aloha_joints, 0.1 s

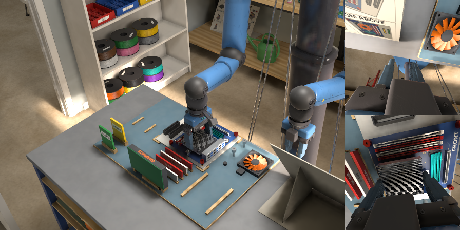R joints -17 4 103 0 -108 106, 441 -108 72, 0 0 -100, -100 0 0, 92. L joints -6 -22 130 0 -108 7, 290 193 85, 0 0 -100, 1 -100 0, 38. Torso joints 790. Base. Camera 1231 686 1088, -51 -59 -63, -71 70 -9
[-0.100, -0.383, 2.272, 0.005, -1.892, 0.116, 0.40, -0.291, 0.072, 1.804, -0.001, -1.878, 1.858, 0.97, 0.790, 0.000, 0.000, 0.000]

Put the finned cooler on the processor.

[-0.100, -0.384, 2.272, 0.005, -1.891, 0.116, 0.40, -0.289, 0.068, 1.795, -0.001, -1.864, 1.856, 0.85, 0.790, 0.000, 0.000, 0.000]
